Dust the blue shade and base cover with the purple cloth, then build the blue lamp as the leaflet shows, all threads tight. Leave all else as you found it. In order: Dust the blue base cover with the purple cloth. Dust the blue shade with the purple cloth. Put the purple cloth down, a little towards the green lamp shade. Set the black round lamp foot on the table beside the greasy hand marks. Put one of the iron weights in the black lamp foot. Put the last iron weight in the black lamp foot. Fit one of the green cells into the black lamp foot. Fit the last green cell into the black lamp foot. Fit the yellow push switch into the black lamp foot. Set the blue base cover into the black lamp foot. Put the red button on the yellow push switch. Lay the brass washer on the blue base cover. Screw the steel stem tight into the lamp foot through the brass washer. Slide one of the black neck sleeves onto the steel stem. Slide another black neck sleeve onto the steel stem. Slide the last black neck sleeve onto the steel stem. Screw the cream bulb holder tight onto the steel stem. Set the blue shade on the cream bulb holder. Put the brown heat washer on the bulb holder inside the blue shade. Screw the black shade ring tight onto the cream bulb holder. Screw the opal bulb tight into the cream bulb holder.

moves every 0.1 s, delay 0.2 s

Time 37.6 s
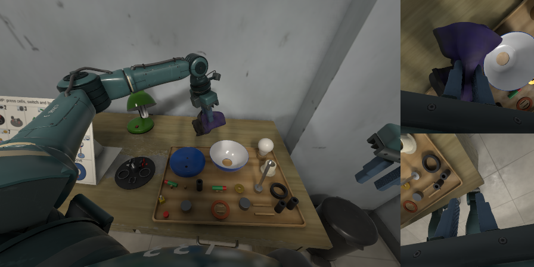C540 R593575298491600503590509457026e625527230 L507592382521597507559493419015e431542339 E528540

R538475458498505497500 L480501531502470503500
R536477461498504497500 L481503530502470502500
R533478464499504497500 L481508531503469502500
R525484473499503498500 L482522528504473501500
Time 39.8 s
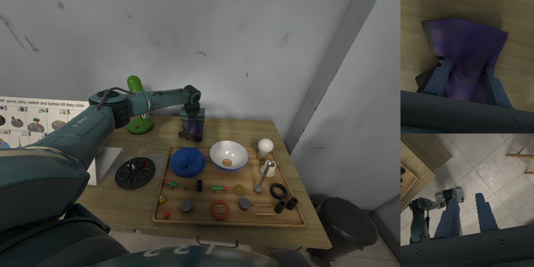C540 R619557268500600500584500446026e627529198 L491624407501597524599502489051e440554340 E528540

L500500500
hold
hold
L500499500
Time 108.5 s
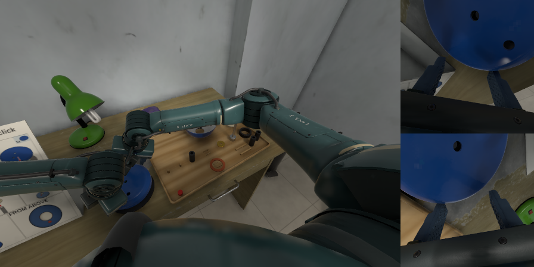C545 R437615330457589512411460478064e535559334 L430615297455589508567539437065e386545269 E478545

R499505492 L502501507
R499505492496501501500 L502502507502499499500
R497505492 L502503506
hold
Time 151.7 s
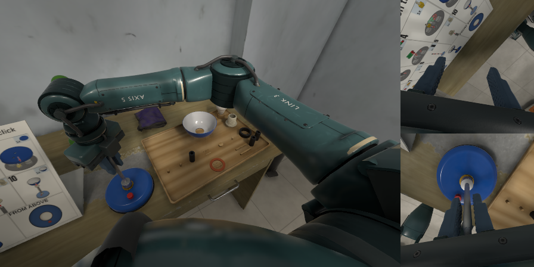C545 R441594312499600500520500598019e514539329 L383556282500600500580500440064e367529213 E478545

hold
R500500500500500500500
hold
hold
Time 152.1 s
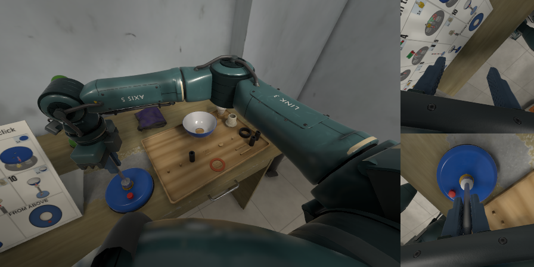C545 R441594312500600500492500600010e514539328 L383556282500600500580500440064e367529213 E478545

hold
R500500500501524500500
R500500500501547500500
R500500500501553500500
R500500500501554500500
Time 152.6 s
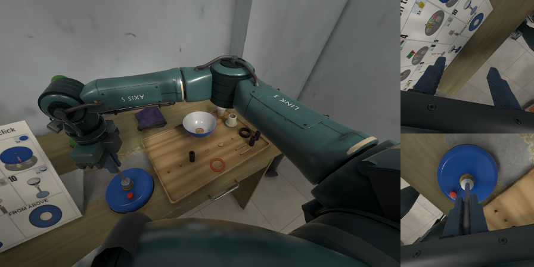C545 R441594312500600500507500600009e514539328 L383556282500600500580500440064e367529213 E478545

R500500500501555500500
R500500500501554501500
R500500500501555501500
R500500500501555501500
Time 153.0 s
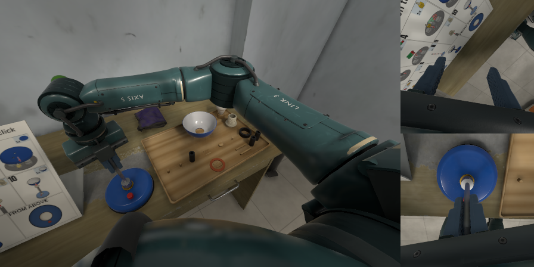C545 R441594312500600500578500562010e514539328 L383556282500600500580500440064e367529213 E478545

R500500500501555501500
R500500500501554501500
R500500500501555501500
R499500500501555501500
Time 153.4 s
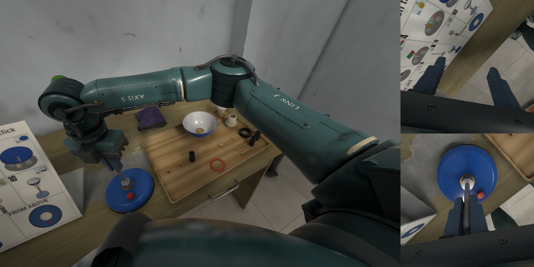C545 R441595312500600500599500484010e514539328 L383556282500600500580500440064e367529213 E478545

R499500500501555501500
R499500500501555501500
R499500500501554501500
R499500500501554501500
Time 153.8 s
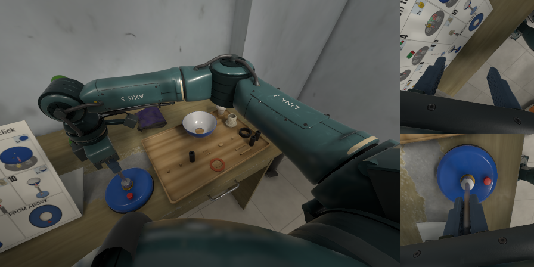C545 R441595312500600500553500415010e514539328 L383556282500600500580500440064e367529213 E478545

R499500500501554501500
R499500500501555501500
R499500500501556501500
R499500500502554501500
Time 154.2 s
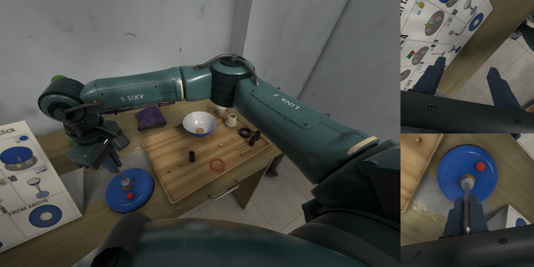C545 R441595312501600499474500403010e514538328 L383556282500600500580500440064e367529213 E478545

R499500500502555501500
R499500501501554501500
R499501501501555501500
R499500500501555501500
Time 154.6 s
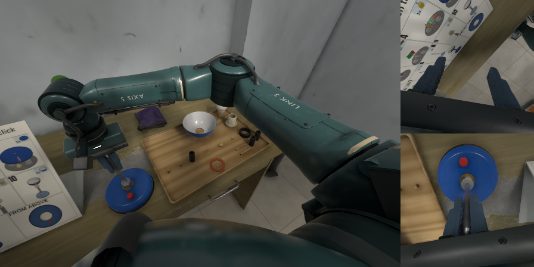C545 R441595312500600500411500455010e514538328 L383556282500600500580500440064e367529213 E478545

R499500501501556501500
R499500501501555500500e500503500
R499500501501555500500
R499500501501551501510
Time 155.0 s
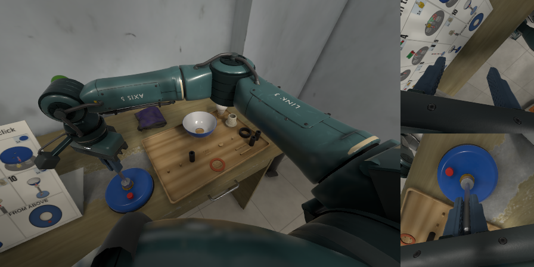C545 R441595312500600500407500536010e514538328 L383556282500600500580500440064e367529213 E478545

R500500501501532500509
R500500500501512500500
hold
hold
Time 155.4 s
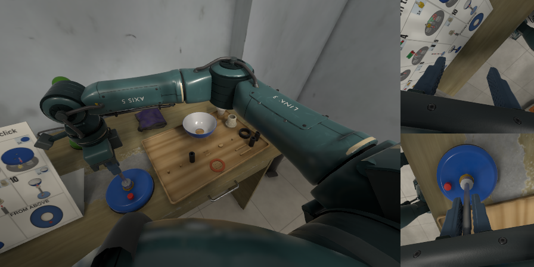C545 R440596312500600500451500587018e514540328 L383557282500600500580500440064e367529213 E478545

hold
R500500501500476500500
R500500500500453500500
R500500500500446499500
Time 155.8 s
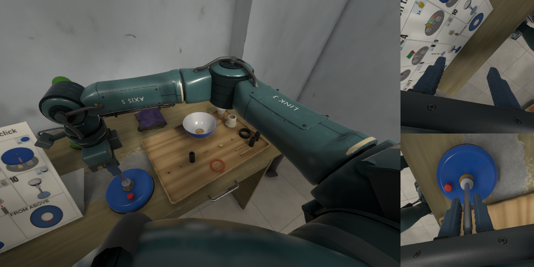C545 R441596312500600501453500588019e513539328 L383557282500600500580500440064e367529213 E478545

R500501500500445499500
R500500500500444500500
R500500500500445500500
R500500500500445499500
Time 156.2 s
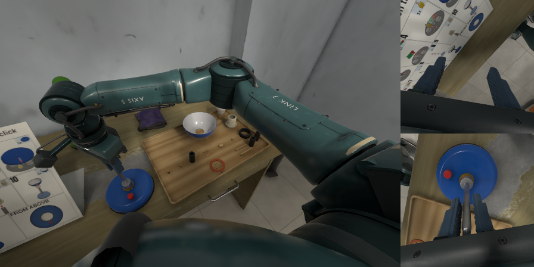C545 R440596312500600500405500530019e513540328 L383557282500600500580500440064e367529213 E478545

R500500500500446499500
R500500500500446500500
R501500500500445500500
R500500500500446500500
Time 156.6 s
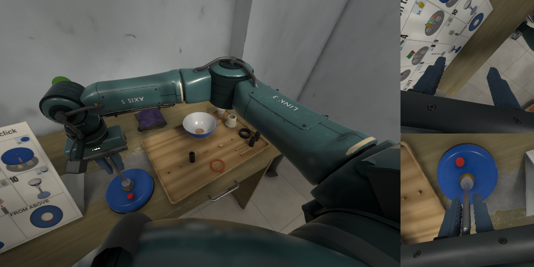C545 R441596312500600500414500449019e513540328 L383557282500600500580500440064e367529213 E478545

R500500500500445500500
R500500500500444500500
R500500500500446499500
R500500500500446499500
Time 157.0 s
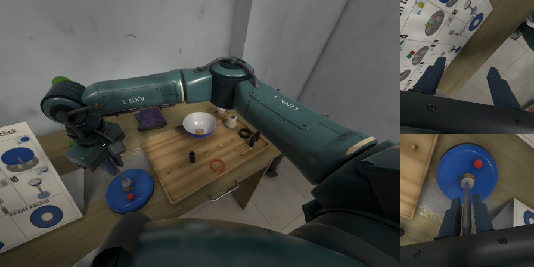C545 R441596312500600500481500402019e514540328 L383557282500600500580500440064e367529213 E478545

R500500500500445500500
R500500501500445500500
R500500500500445500500
R500500500500446500500
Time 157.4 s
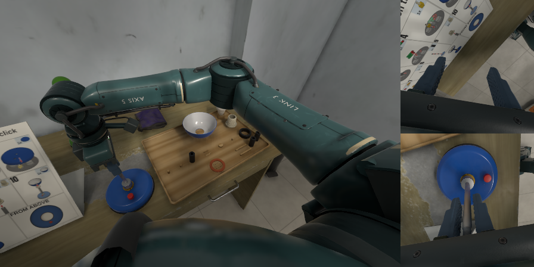C545 R441596312500600500560500420019e514540328 L383557282500600500580500440064e367529213 E478545

R500500500500445500500
R500500500500445499500
R500500500501445499500
R500500500500445500500
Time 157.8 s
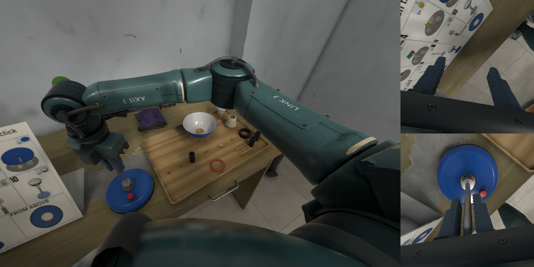C545 R441596312500600500600500491019e514540329 L383557282500600500580500440064e367529213 E478545

R500500500500445500500
R500500500500446500500
R500500500500445499500
R500500500500445499500
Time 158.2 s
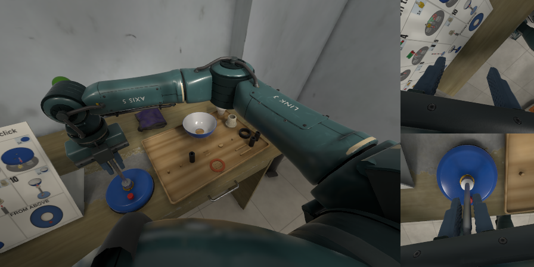C545 R441596312500600500573500568019e514540328 L383557282500600500580500440064e367529213 E478545

R500500500500449500500
R500500500500469500500
R500500500500490500482
hold
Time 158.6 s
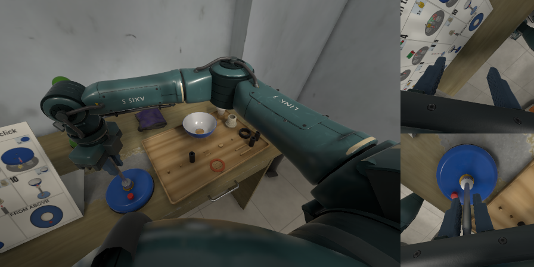C545 R441596312500600500500500600019e514540329 L383557282500600500580500440064e367529213 E478545

hold
hold
hold
hold
hold
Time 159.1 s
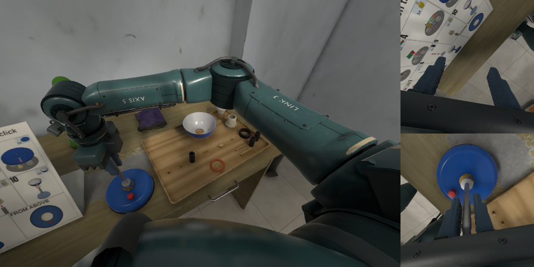C545 R441596312500600500491500600018e514540328 L383557282500600500580500440064e367529213 E478545

hold
R500500501501500500500
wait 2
R500500501501523500500
R500500501501546500500
R500500501501554500500
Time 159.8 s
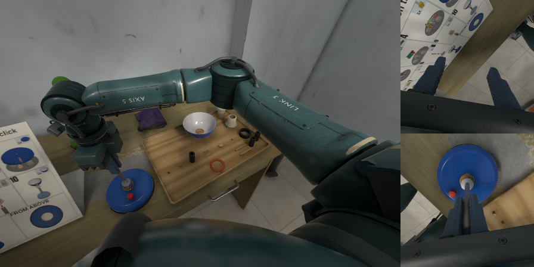C545 R441596312500600500491500600009e514540329 L383557282500600500580500440064e367529213 E478545

R500500501501555500500
R500500500501556500500
R500500500501555500500
R500500500501555501500
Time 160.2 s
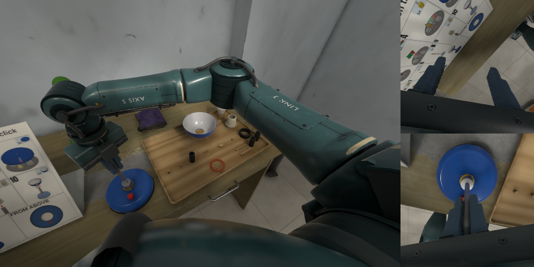C545 R441596312500600500562500578009e514540328 L383557282500600500580500440064e367529213 E478545

R500500500501555501500
R500500500501554501500
R500500500501554501500
R500500500501555501500
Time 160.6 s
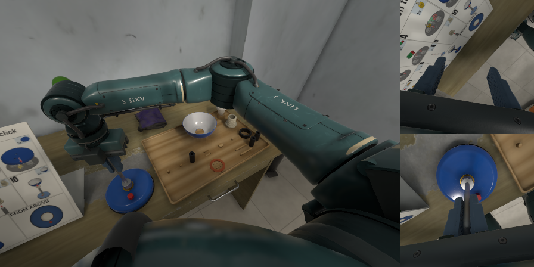C545 R441596312500600500600500505009e514539328 L383557282500600500580500440064e367529213 E478545

R500500500501555501500
R500500500501555501500
R500500500501554501500
R500500500501555501500
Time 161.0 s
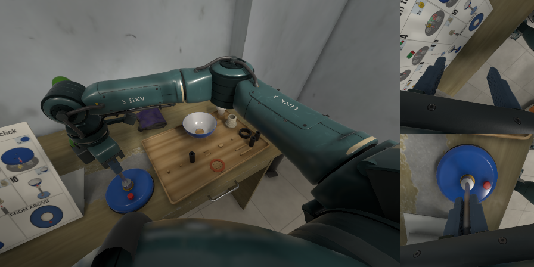C545 R441596312500600500570500429009e514539328 L383557282500600500580500440064e367529213 E478545

R499500500501555501500
R499500500501555501500
R499500500501554501500
R499500500501555501500e500503500
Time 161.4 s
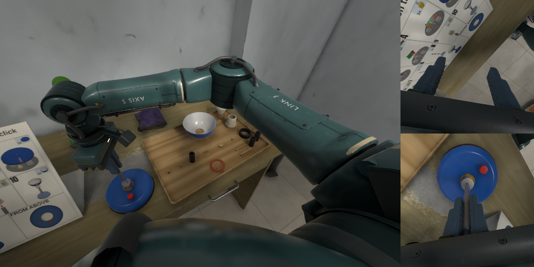C545 R441596312500600500494500400009e514539328 L383557282500600500580500440064e367529213 E478545

R499500501501555501500
R499500501501555501500
R499500501502555501500
R499500501502554501500
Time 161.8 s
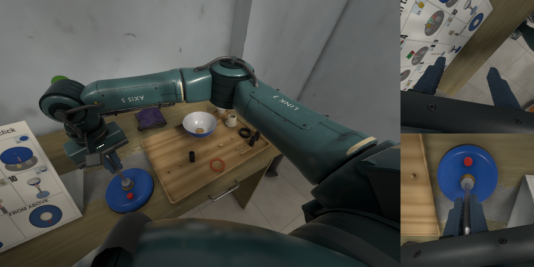C545 R441595312500600499422500437009e514539328 L383556282500600500580500440064e367529213 E478545

R500501501501555501500
R500501501501555500500
R500501501501555500500
R500501501501556500500
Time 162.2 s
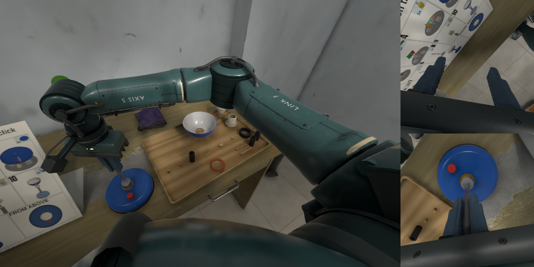C545 R441595312500600499401500516009e514539328 L383556282500600500580500440064e367529213 E478545

R500501501501551500510
R500500501501532500509
hold
hold
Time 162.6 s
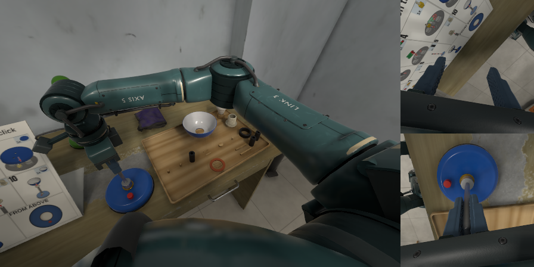C545 R441595312500600500444500583011e514539328 L383556282500600500580500440064e367529213 E478545

hold
hold
R500500500500477500500
R500500499500454500500
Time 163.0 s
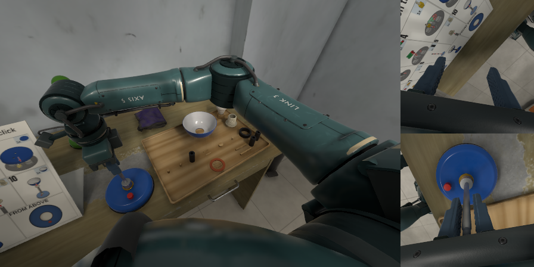C545 R441595312500600500452500588018e514539328 L383556282500600500580500440064e367529213 E478545

R500500499500447500500
R500500500500447499500
R500500500500446499500
R500500499500446500500
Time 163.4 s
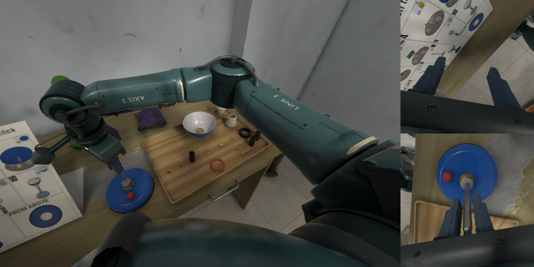C545 R441595312500600500409500541018e514539328 L383556282500600500580500440064e367529213 E478545

R500500500500446500500
R500500500500446500500
R499501500500447499500
R500500500501446499500
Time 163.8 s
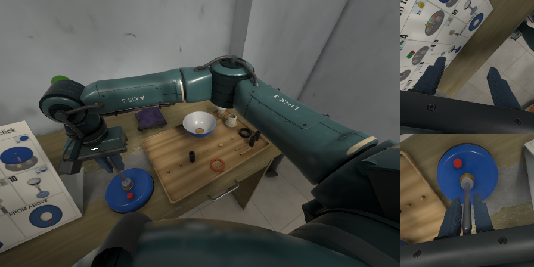C545 R441595312500600500408500461018e514539328 L383556282500600500580500440064e367529213 E478545

R500500500500446500500
R500500500500446500500
R500500500500446500500
R500500500500450499500
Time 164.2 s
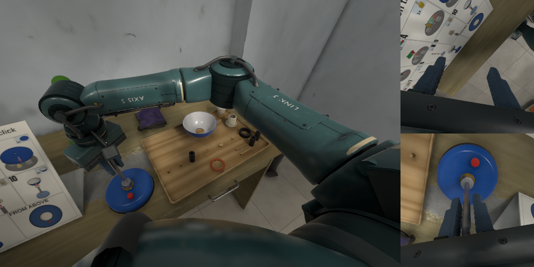C545 R441595312500600500466500406018e514539328 L383556282500600500580500440064e367529213 E478545

R500500500500469499500
R500500500500490500482
hold
R500500500500500500500
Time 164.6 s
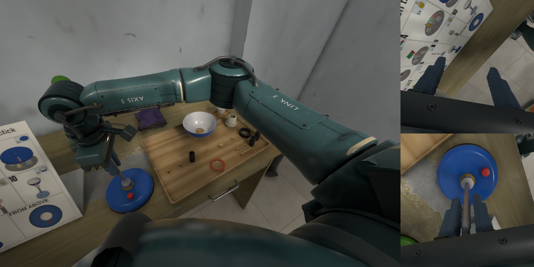C545 R441595312500600500524500403018e513539328 L383556282500600500580500440064e367529213 E478545

hold
hold
hold
R500500500501519500500
R500500500501539501500
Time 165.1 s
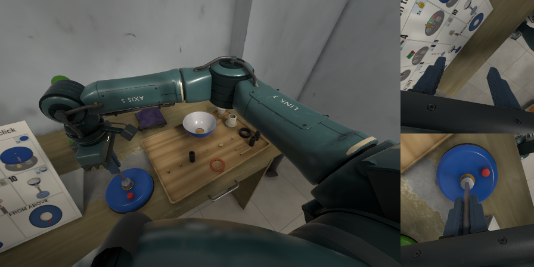C545 R441595312500600500524500403009e514539328 L383556282500600500580500440064e367529213 E478545

R500500500501546501500
R500500500501546501500
R500500500501545501500
R500500500501545501500
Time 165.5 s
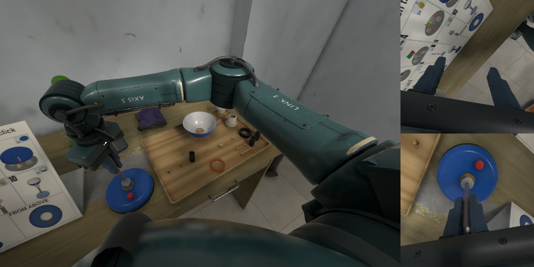C545 R441595312500600500469500405009e514539328 L383556282500600500580500440064e367529213 E478545

R500500500501546501500
R500500500501546501500
R500500500501546501500
R500500500501545501500
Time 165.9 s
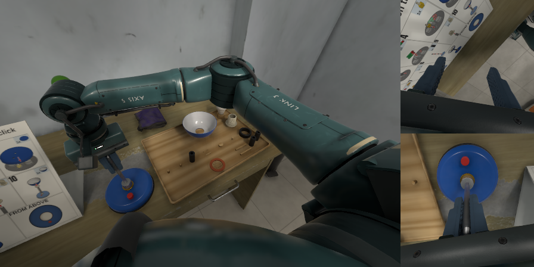C545 R441595312500600500415500447009e514539328 L383556282500600500580500440064e367529213 E478545

R500500499501545501500
R500500499501546501500
R500501499501545501500
R500501500501542501500
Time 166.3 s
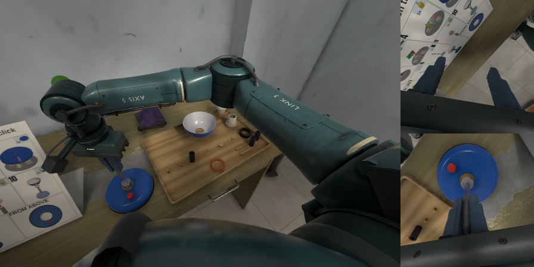C545 R441595312500600500401500514009e514539328 L383556282500600500580500440064e367529213 E478545

R500500499500526500500
R500500500500509501500
hold
hold
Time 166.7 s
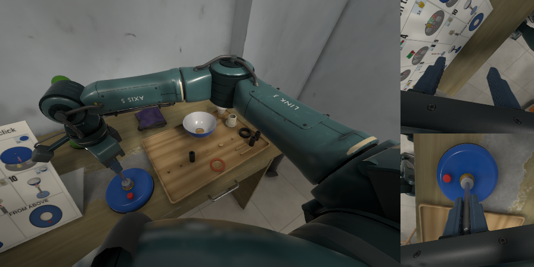C545 R441595312500600500419500559010e514539328 L383556282500600500580500440064e367529213 E478545

R500500500500500501510
R500500500500500501509
hold
hold
R500492500
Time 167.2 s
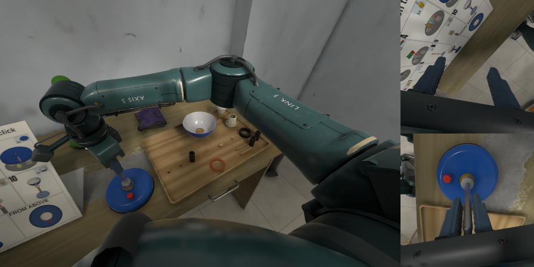C545 R441595312500600500419500559018e514539328 L383556282500600500580500440064e367529213 E478545

R500478499
R501463500501500500500
R503452501
R514459507503500497516
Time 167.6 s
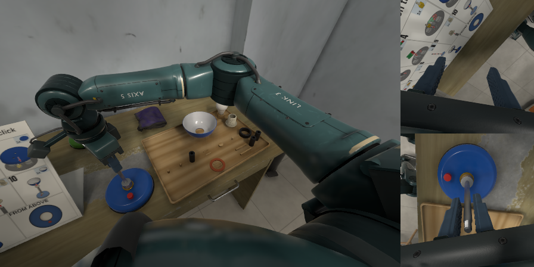C545 R441591312499600500419499559018e514536328 L383556282500600500580500440064e367529213 E478545

R532484518506500495500
R543508526508500494500
R546522528509501493500e532507513
R546529527509501493500
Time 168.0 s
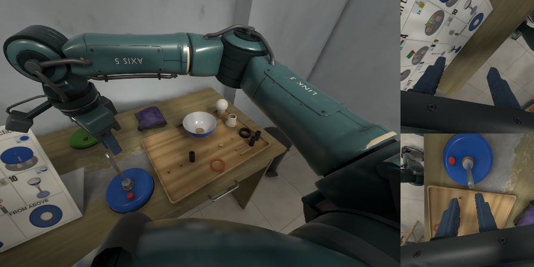C545 R448576316503600506419499559029e519527330 L383556282500600500580500440064e367529213 E478545

R545529527509500493500
R545528527509500493500
R545528526509500493500
R542526524508500493500
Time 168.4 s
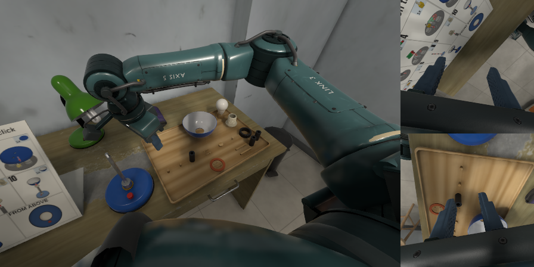C545 R468587328513597520420499559034e534531335 L383556282500600500580500440064e367529213 E478545

R536522521507500494500
R527517516505500496500
R516510510503500497500
R508505505502500498500
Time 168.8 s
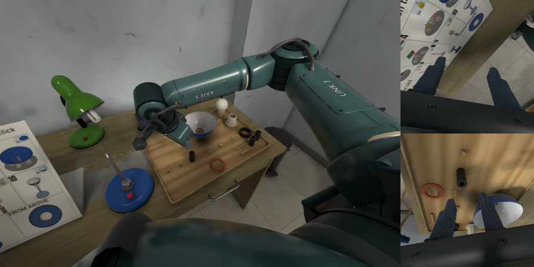C545 R487598339522592531419499559034e547534337 L383556282500600500580500440064e367529213 E478545

hold
hold
hold
R499511501
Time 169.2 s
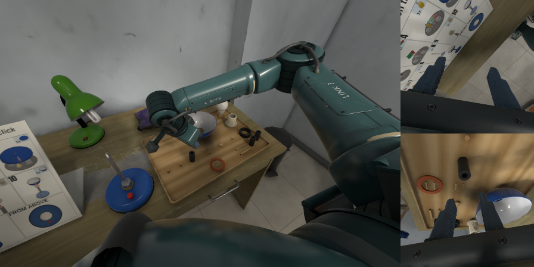C545 R492601341525591534419500559034e550535337 L383556282500600500580500440064e367529213 E478545

R499522501
R499526501
R499525500
R500521500
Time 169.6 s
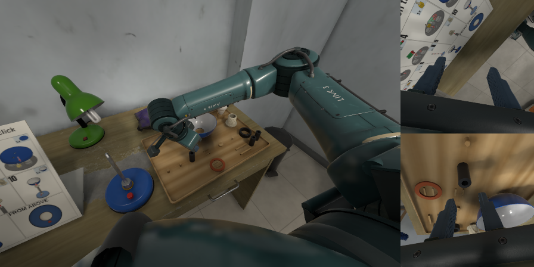C545 R491608342525591534419500559034e549538337 L383556282500600500580500440064e367529213 E478545

R500517500
R500513500
R500510500
R500506500
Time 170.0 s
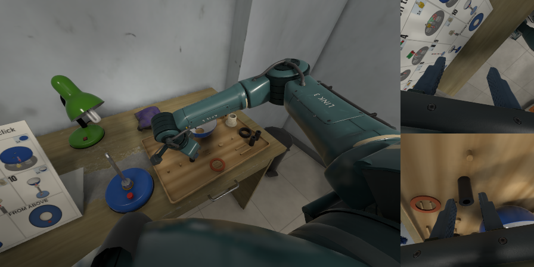C545 R491617342525591534419500559034e548543337 L383556282500600500580500440064e367529213 E478545

hold
hold
R500500500500500500466
hold
hold
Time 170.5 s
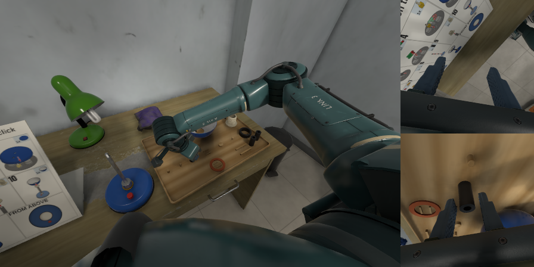C545 R491619342525591534419500559034e547545337 L383556282500600500580500440064e367529213 E478545

hold
hold
hold
hold
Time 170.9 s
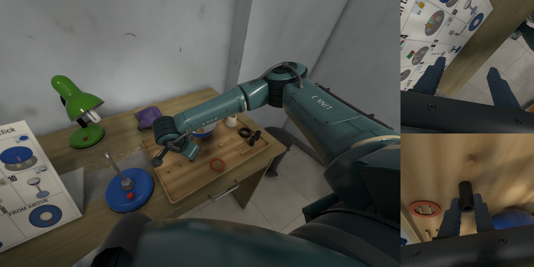C545 R491619342525591534419500559020e547545337 L383556282500600500580500440064e367529213 E478545

hold
R499486500e500488501
R497472498e500482500 Le500500500
R486465489499495500500
R473463481499490500500
R466462476499488500500
